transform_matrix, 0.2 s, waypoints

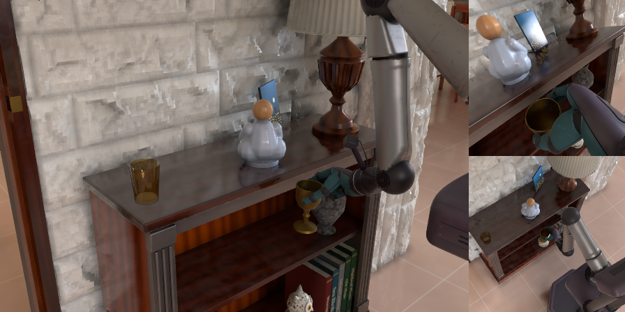R 492 47 297, 63 49 -60, 62 -79 0, 53, tips 15 13 125, 24 80 125, 6 81 125, -10 43 56, -22 42 51. Camera -181 843 800, 71 -60 -37, -64 -77 0
matrix: 0.474 0.619 0.626 0.492 0.375 -0.785 0.493 0.047 0.797 0.001 -0.604 0.297; gripper: 0.053; thumb: 0.015 0.013 0.125; index: 0.024 0.080 0.125; middle: 0.006 0.081 0.125; ring: -0.010 0.043 0.056; little: -0.022 0.042 0.051

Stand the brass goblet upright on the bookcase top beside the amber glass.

matrix: 0.457 0.646 0.611 0.492 0.386 -0.763 0.518 0.080 0.801 -0.001 -0.598 0.353; gripper: 0.038; thumb: 0.017 0.035 0.121; index: 0.023 0.071 0.124; middle: 0.006 0.070 0.123; little: -0.021 0.041 0.051
